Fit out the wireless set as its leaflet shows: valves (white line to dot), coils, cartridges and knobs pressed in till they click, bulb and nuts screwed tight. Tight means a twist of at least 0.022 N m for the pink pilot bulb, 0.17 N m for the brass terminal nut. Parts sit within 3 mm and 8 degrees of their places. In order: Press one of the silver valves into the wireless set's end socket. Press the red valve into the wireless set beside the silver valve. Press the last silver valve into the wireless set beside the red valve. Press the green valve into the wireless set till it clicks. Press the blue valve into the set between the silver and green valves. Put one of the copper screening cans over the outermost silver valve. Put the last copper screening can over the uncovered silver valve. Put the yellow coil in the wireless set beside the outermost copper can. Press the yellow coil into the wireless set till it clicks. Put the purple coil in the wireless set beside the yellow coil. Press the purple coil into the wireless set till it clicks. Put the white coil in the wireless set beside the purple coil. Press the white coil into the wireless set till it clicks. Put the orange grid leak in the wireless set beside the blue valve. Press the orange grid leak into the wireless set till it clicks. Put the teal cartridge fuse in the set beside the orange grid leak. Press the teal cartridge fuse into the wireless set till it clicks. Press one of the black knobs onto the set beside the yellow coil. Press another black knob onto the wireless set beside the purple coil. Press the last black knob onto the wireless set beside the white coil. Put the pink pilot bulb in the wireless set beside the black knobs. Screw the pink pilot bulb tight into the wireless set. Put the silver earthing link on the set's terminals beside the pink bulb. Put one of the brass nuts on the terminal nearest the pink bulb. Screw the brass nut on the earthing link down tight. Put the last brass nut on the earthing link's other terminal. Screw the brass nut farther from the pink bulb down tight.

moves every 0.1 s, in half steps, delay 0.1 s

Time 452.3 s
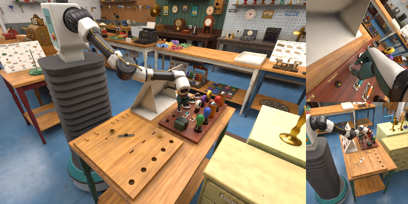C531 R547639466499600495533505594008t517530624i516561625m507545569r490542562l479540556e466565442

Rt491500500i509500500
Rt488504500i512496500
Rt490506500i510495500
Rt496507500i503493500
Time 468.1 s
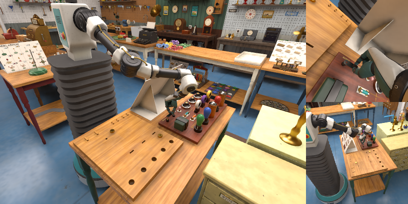C531 R531634446508599493423510563000t516537624i516559626m506545563r490543556l478542551e473558439

R496504501
R496504501500498500500
R496504501
R497506503
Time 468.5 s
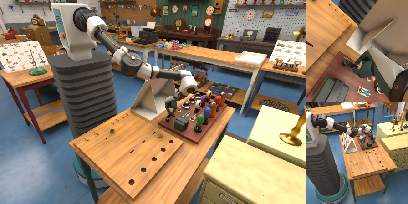C531 R531636446508599493423510563000t516537624i516559626m506545563r490543556l478542551e473559440

R496506501
R496504501
R496504501
R497506503
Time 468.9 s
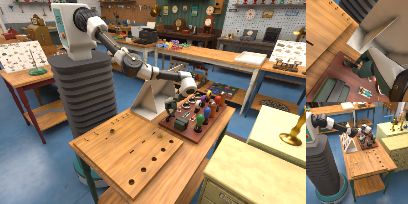C531 R531638446508599493423510563000t516537624i516559626m506545563r490543556l478542551e474561442

R497506503
R496504501
R496504501
R496504501
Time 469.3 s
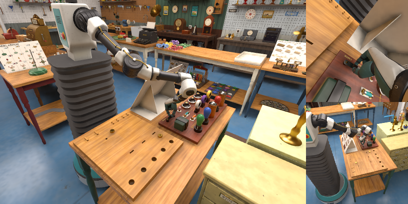C531 R531640446508599493423510563000t516537624i516559626m506545563r490543556l478542551e474562444

hold
R494494502
hold
R496496501
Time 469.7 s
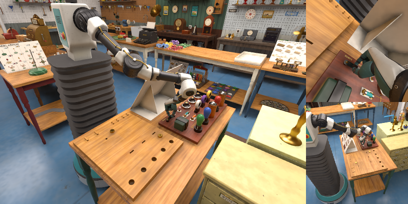C531 R530641446508599493423510563000t516537624i516559626m506545563r490543556l478542551e475562445

hold
hold
hold
Rt501510497i501490497
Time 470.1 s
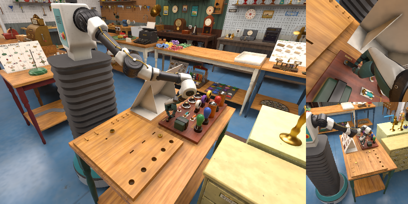C531 R531641446508599493423510563000t516537624i516559626m506545563r490543556l478542551e475562445

R497496503t501504499i501496499
Rt500499500i500501500
Rt500497500i500503500
Rt500496500i499504500
